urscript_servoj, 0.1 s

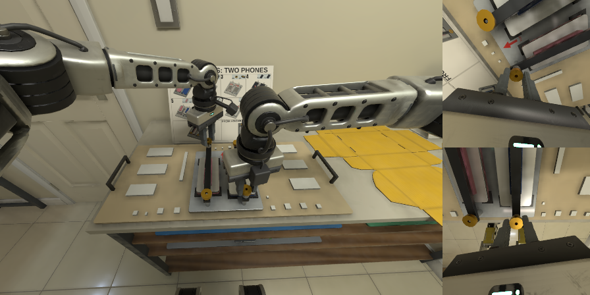R joints 97 31 -94 123 -85 87 -102, 328 -71 912, 0 0 -100, 23 -97 0, 26. L joints 106 8 -114 67 -67 77 103, 524 31 912, 0 0 -100, -76 64 0, 27. Torso joints 348. Base. Camera 124 -2 1229, 75 -2 -66, -3 -100 0
servoj([1.7005, 0.5433, -1.6357, 2.1383, -1.4777, 1.5137, -1.7833]) # right
rq_move(195) # right
servoj([1.8466, 0.1424, -1.9820, 1.1676, -1.1669, 1.3489, 1.7942]) # left
rq_move(192) # left
set_torso([0.348])
set_base([0.000, 0.000, 0.0000])

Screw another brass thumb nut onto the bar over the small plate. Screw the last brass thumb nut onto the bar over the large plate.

servoj([1.6886, 0.5418, -1.6457, 2.1379, -1.4940, 1.5056, -1.7824]) # right
rq_move(205) # right
servoj([1.8365, 0.1418, -1.9868, 1.1687, -1.1734, 1.3384, 1.7956]) # left
rq_move(206) # left
set_base([0.000, 0.000, -0.0001])
